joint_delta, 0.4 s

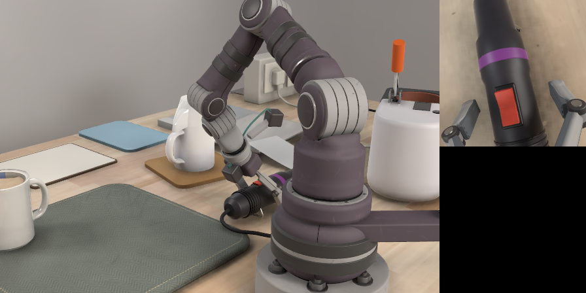R joints -19 57 32 114 61 2 72, 262 51 929, 41 -41 -82, -71 -71 0, 72. Camera -676 157 1340, 94 -3 -33, -3 -100 0

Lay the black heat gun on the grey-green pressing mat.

R500501499501499497499460
